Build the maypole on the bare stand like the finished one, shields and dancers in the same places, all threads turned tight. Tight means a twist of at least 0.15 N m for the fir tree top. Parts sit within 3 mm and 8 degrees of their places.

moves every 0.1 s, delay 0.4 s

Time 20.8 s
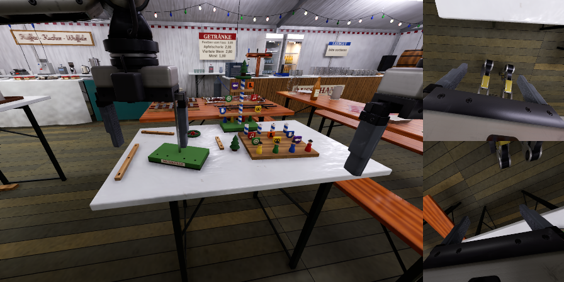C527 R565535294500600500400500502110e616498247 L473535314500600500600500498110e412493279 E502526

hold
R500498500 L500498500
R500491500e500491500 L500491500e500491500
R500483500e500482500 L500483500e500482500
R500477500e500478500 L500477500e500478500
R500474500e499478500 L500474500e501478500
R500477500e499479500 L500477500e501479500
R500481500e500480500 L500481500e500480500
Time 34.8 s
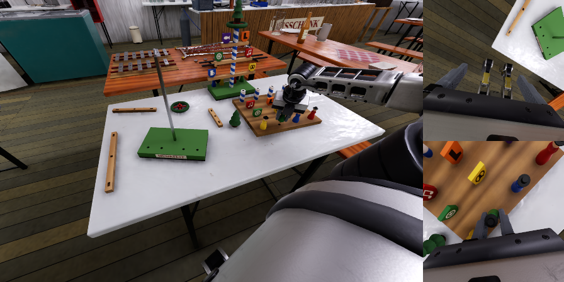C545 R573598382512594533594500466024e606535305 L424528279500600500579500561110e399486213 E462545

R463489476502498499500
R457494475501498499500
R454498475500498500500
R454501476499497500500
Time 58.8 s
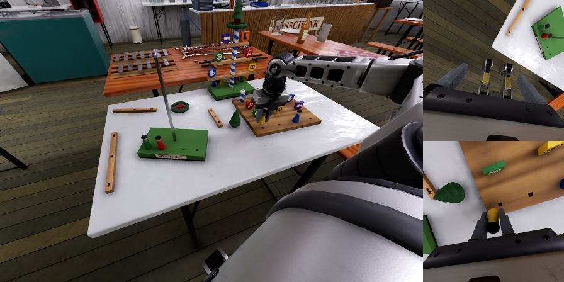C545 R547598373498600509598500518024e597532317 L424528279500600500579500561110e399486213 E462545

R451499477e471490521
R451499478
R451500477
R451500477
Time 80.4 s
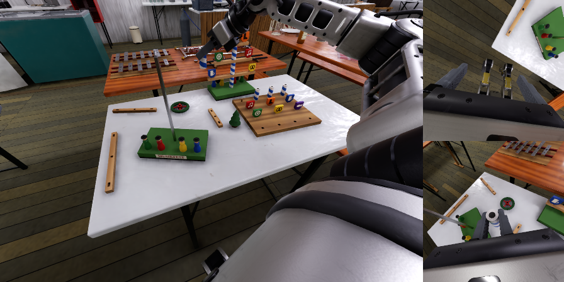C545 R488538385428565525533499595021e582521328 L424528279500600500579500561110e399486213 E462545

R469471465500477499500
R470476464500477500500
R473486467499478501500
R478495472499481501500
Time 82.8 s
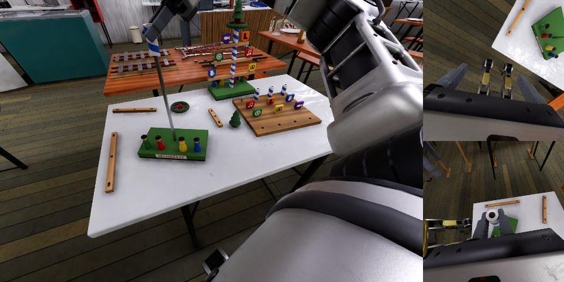C545 R464526354430564467457500590021e560516336 L424528279500600500579500561110e399486213 E462545

R500548500
R501548500
R500548500
R500548500
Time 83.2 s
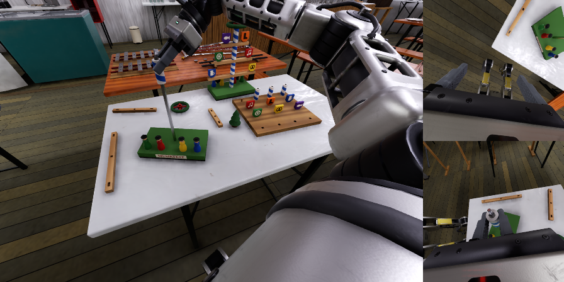C545 R464546354430564467457500590021e564523336 L424528279500600500579500561110e399486213 E462545

R500548500
R500548500e498516500
R500547500e497514500
R500543500
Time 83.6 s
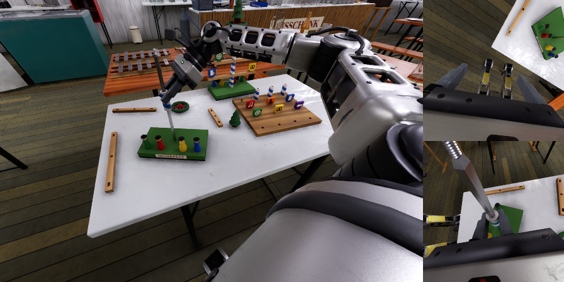C545 R464567354430564467457500590021e565531337 L424528279500600500579500561110e399486213 E462545

R500537501
R500526500
R500517500
R500510500500500500500
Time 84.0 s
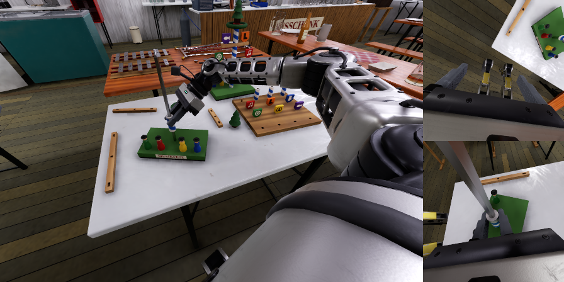C545 R464588354430564467457500591021e563538337 L424528279500600500579500561110e399486213 E462545

R500505500
R500502500
hold
hold
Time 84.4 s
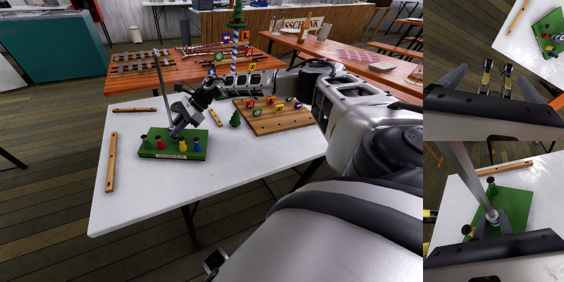C545 R464597354430564467458500591021e562542337 L424528279500600500579500561110e399486213 E462545

R500501500500500500510
R501500500
hold
hold
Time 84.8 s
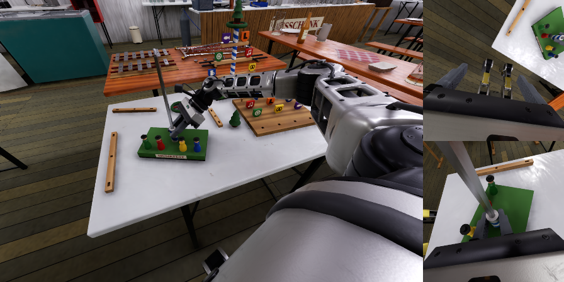C545 R464597354430564467458500591021e562542337 L424528279500600500579500561110e399486213 E462545

hold
hold
hold
hold
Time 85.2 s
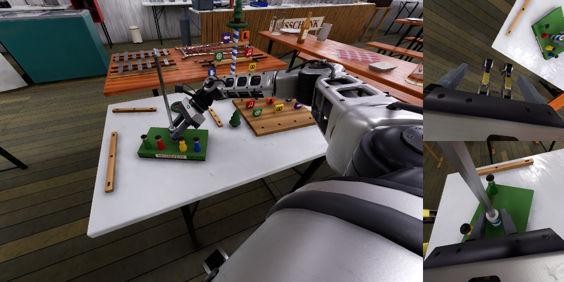C545 R464597354430564467458500591031e562542336 L424528279500600500579500561110e399486213 E462545

R504496503
R510490505
R519482506500501499500
R525475505501504498510
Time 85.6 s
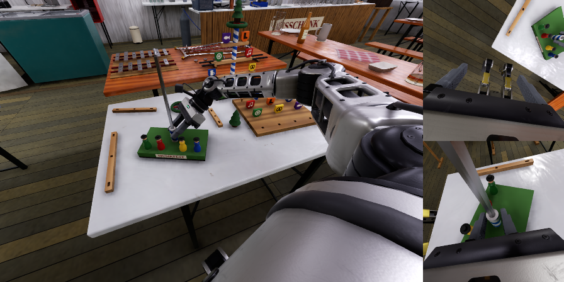C545 R464597354430564467458500591031e562542336 L424528279500600500579500561110e399486213 E462545

R527470498502509495500
R527468490502514492500
R524468485502516491500
R519472483502516491500
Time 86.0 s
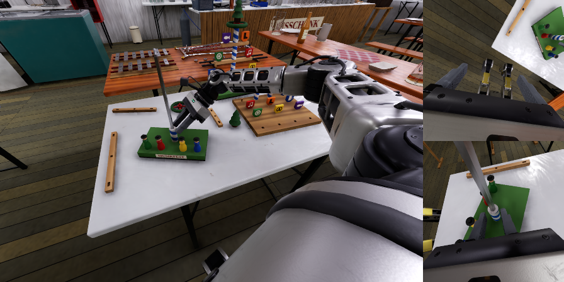C545 R472589356430565470460500592041e569538335 L424528279500600500579500561110e399486213 E462545

R508482481501514490500
R496492479500513490500
R481504477500512491500e483489510
R470513475500512491500
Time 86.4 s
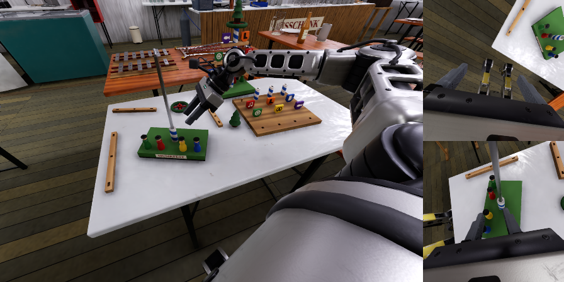C545 R482576351434574488482500598041e584531328 L424528279500600500579500561110e399486213 E462545

R462517477500514493500
R458520481500517495500
R456521485500521497500
R455521487500524498500
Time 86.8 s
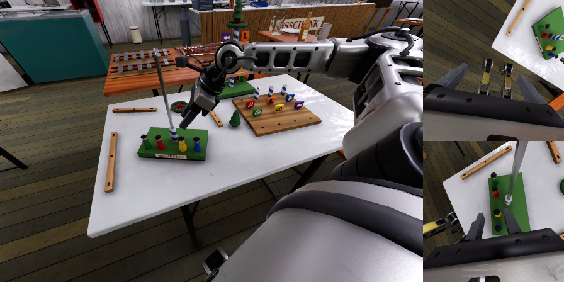C545 R475576340445583500501500600041e577526331 L424528279500600500579500561110e399486213 E462545

R454520489500526499500
R454520490500528500500
R455519491500529501500
R456518492501529502500e433512486
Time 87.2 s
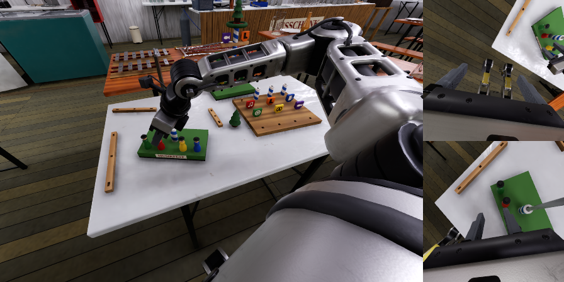C545 R456585333452586516530499595041e551525339 L424528279500600500579500561110e399486213 E462545

R458518493501528502500e435512480
R460517494501528501500
R466515494500525501500
R472512495500520501500
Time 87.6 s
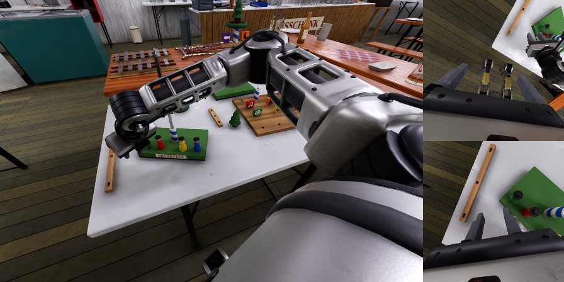C545 R436594329463586535567499574041e521530336 L424528279500600500579500561110e399486213 E462545

R480509497501515501500
R487506498501510501500
R493503499500505501500
R496501500500503501500
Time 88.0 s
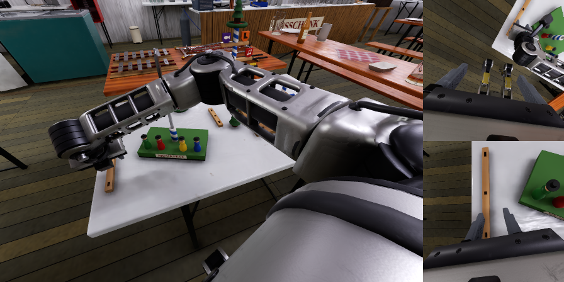C545 R420601326477585547589499545041e498536324 L424528279500600500579500561110e399486213 E462545

hold
R500501500500500500500
hold
R500500500
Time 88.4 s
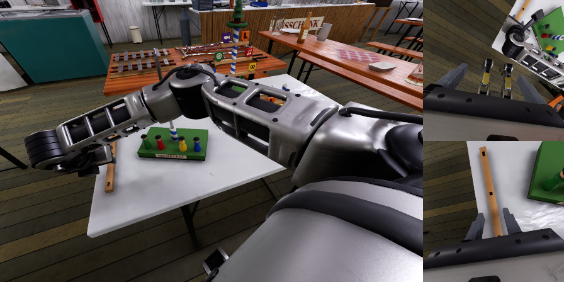C545 R416602325481585550594500535041e493538320 L424528279500600500579500561110e399486213 E462545

hold
hold
R499504502
R499508505
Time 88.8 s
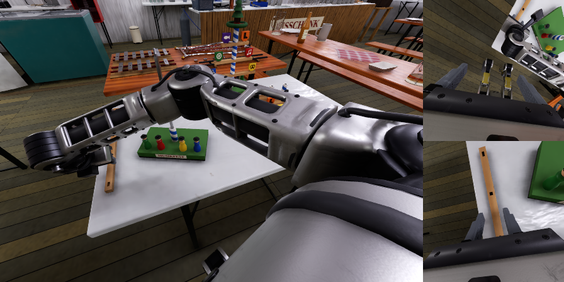C545 R416603325481585550594500535041e493538320 L424528279500600500579500561110e399486213 E462545

R498514508
R497517510
R498515508
R498510506
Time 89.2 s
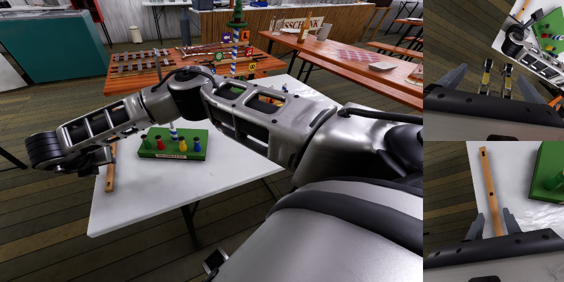C545 R416604326481585550594500535041e493539319 L424528279500600500579500561110e399486213 E462545

R499506503
R499503502
hold
hold
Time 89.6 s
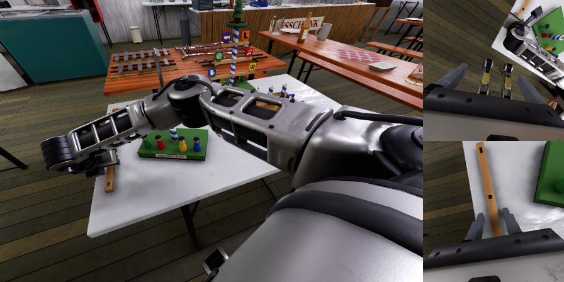C545 R415611330481585549594500535041e492543318 L424528279500600500579500561110e399486213 E462545

R500500500500499500460
R500500500500499500460
R500500500500500500461
hold
